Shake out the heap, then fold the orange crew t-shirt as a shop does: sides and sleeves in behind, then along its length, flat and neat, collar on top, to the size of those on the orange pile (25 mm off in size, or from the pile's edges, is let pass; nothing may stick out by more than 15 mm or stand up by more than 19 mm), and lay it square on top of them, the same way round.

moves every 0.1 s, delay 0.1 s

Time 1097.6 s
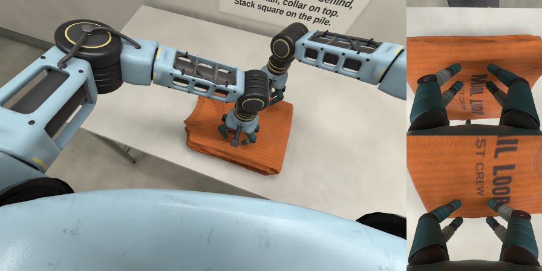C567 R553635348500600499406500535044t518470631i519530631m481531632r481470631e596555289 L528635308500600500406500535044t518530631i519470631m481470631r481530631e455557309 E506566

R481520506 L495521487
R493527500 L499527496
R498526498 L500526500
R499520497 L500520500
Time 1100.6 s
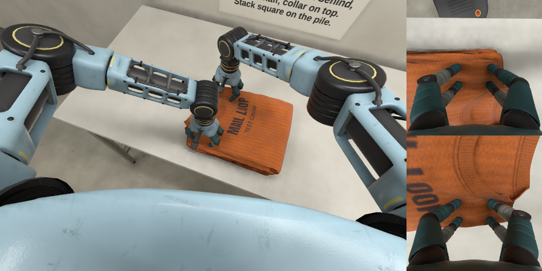C567 R523645358500600500406500535043t519470631i519530631m481530632r481470631e562565297 L503645312500600500406500535044t518530631i519470631m481470631r481530631e433559309 E506566

R501491498t499499499m500500499r500501500 L500490499m500501500
R501480499 L500479500
R501471499 L500470500e496484502
R502468497 L500468500e494482502
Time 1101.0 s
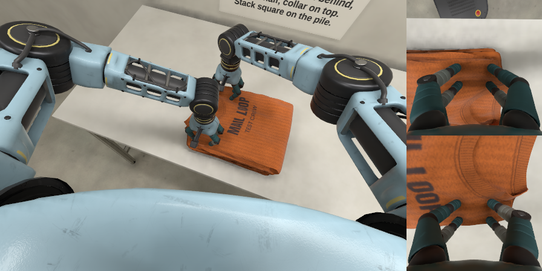C567 R523642358500600500406500535044t518470631i519530631m481530631r481470631e564564297 L503642312500600500406500535044t518530631i519470631m481470631r481530631e433558309 E506566

R513476487e529483501 L497475505499500496500e486486498
R526487477t500500501 L493484512497500491500
R537495470 L491490518495500488500
R541499466 L489493520495500486500
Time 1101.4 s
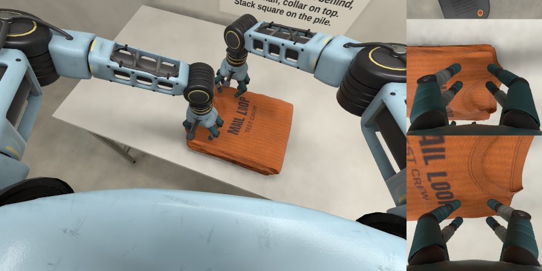C567 R528635354500600501406500535044t518469631i519530631m481530631r481470631e573558298 L502634314506600498407506535044t518530631i519470631m481470631r481530631e428553309 E506566

R542499465 L489494520495500486500
R542500464 L489494520495500486500
R542500465e546492477 L489494521495500486500
R542500465 L491495522495500486500
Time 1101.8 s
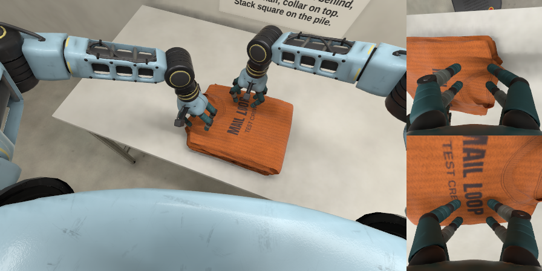C567 R541634343500600501406500535044t518469631i519530631m481530631r481470631e591556292 L499632321522597492409523534044t518530631i519470631m481470631r481530631e418554305 E506566

R542500466 L500496525495500488500
R542500465 L510498529496500490500
R542500466 L519500532497500492500
R540502467 L523501534498500493500e527509509
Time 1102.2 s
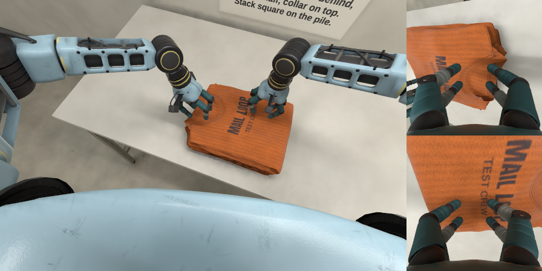C567 R555634332500600501406500535044t518469631i519530631m481530631r481470631e606553283 L500630330535593487413537533044t518530631i519470631m481470631r481530631e415557303 E506566

R529511476 L524501534498500493500e530509509
R515522486 L524501534498499493500e532509508
R504527495 L523501534498499492500
R498527499 L521502533498499493500
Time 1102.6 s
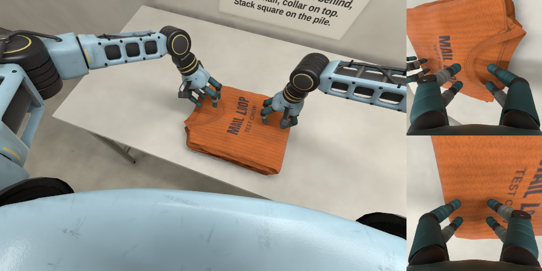C567 R564639325500600501406500535044t518469631i519530631m481530631r481470631e614553275 L507631342542589483416545531044t518530631i519470631m481470631r481530631e423560307 E506566

R498520500 L514506523499500495500
R498513499 L507509513
L500513504
Rm500500501 L497513501
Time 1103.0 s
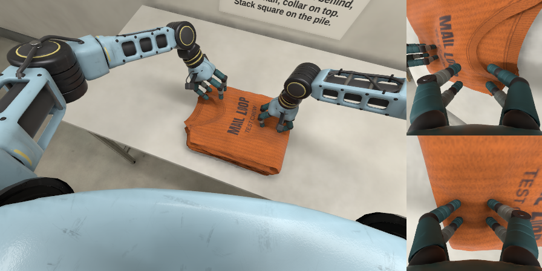C567 R563645325500600500406500535044t518469631i519530631m481530630r481470631e612556276 L512633349547587482419550530044t518530631i519470631m481470631r481530631e433564308 E506566

Rr500499500 L497510500
hold
hold
hold
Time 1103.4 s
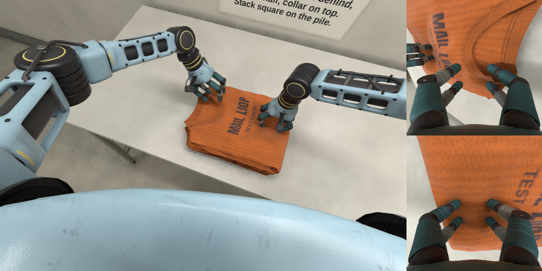C567 R563645326500600500406500535044t518469631i519530631m481529631r481470631e612557276 L511636350547587482419550531044t518530631i519470631m481470631r481530631e434566307 E506566

hold
hold
Rm500502501r500500501
L501499500
Rm500502500
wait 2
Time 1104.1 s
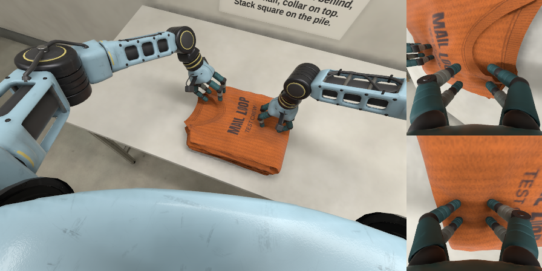C567 R563645326500600501406500535044t518469631i519530631m481530631r481470631e612557277 L512636350547587482419550531044t518530631i519470631m481470631r481530631e434566308 E506566

hold
R500491499 L498504500
R500481499 L497508500
R500472499 L496510500
R498469496 L495508500
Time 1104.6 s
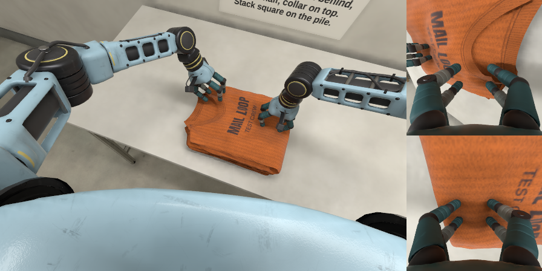C567 R563643325500600500406500535044t518469631i519530631m481530631r481470631e613556276 L511637350547587482419550531044t518530631i519470631m481470631r481530631e434567307 E506566

R494476484m500499500e507487494 L494506500
R489486470 L494505500
R486495458 L494505499
R486501456 L494504499
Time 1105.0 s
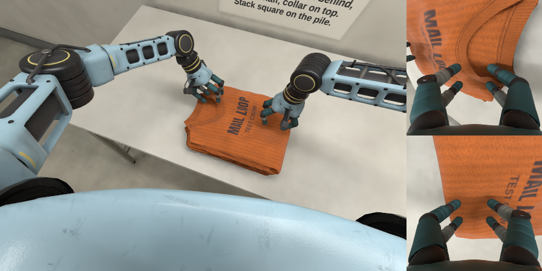C567 R562635321500600501406500535044t518469631i519530631m481530631r481470632e615552273 L510640350547587482419550531044t518530631i519470631m481470631r481530631e434568307 E506566

R489511467 L493503500
R493521482 L492502500
R496527494 L491502501
R497527499 L491502501
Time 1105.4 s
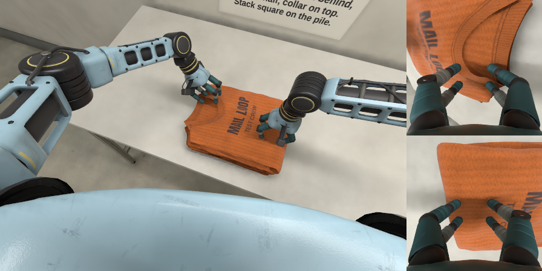C567 R558637310500600501406500535044t518469631i519530631m481530631r481470632e617553271 L508641351547587482419550531044t518530631i519470631m481470631r481530631e433569307 E506566

R497520500 L490502501
R498512499 L490502500
R499506498 L490501500
R499501499t501500500 L490501500
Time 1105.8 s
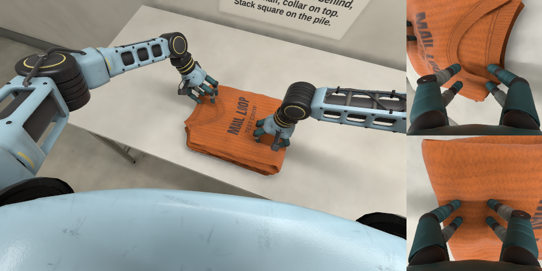C567 R558645310500600500406500535044t518470631i519530631m481530631r481470632e615556272 L505642351547587482419550531044t518530631i519470631m481470631r481530631e432569306 E506566

R500492499m500501500 L490501501
R500481499 L489501501
R499472499 L489500501
R498469496 L489499501e496496500
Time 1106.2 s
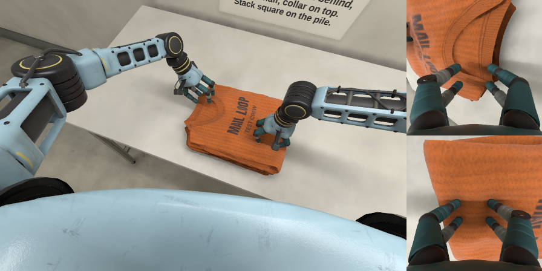C567 R558643310500600500406500535044t519470631i519530631m481530631r481470632e616556272 L502643352547587482419550531044t518530631i519470631m481470631r481530631e430569305 E506566

R494477483e504489496 L488494501
R490488469 L487488502
R486496458 L485483502
R485500455 L484481501
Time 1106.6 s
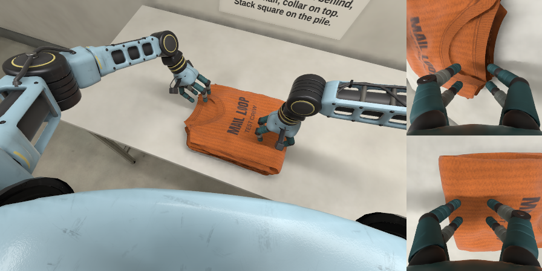C567 R556635306500600501406500535044t519470631i519530631m481530631r481470632e618552270 L498642353547587482419550531044t518530631i519470631m481470631r481530631e427568305 E506566

R489510466 L482480497
R494521481 L481479492
R497527494 L479477488
R498527500 L479477486
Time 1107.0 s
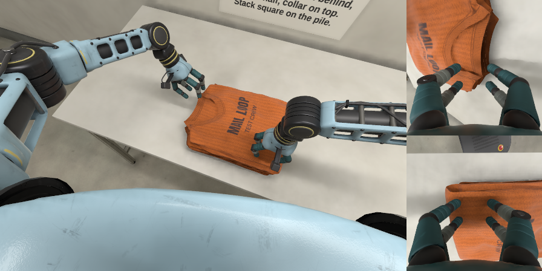C567 R553637295500600501406500535044t519470631i519530631m481530631r481470632e619555268 L493635353547587483419550531044t518530631i519470631m481470631r481530631e421565305 E506566

R498520501 L478477485
R499513500 L478478484
Rr500500499 L476479479
R499502500t499500500 L474482474
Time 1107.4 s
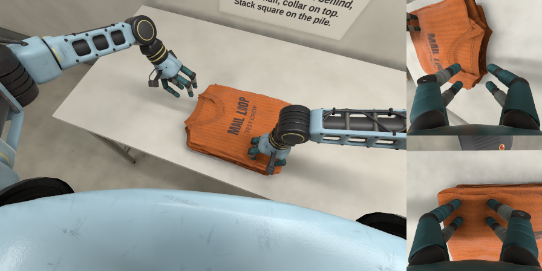C567 R552645295500600500406500535044t519470631i519530631m481529631r481470632e617558270 L486628348547587483419550531044t518530631i519470631m481470631r481530631e411561301 E506566

R500493500 L473484470e466489478
R500482500 L472485468e466486476
R500473499 L472485467e468488474
R501467499 L473485467e471491473
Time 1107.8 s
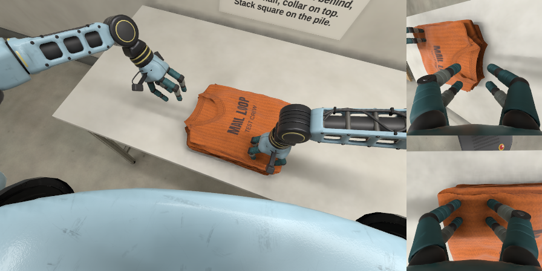C567 R552643295500600500406500535044t518470631i519530631m481529631r481470631e618557270 L477622339547587483419550531044t518530631i519470631m481470631r481530631e400557294 E506566

R505460499 L481489476e480493480
R509455500
R513451500 L497498495
R514452500
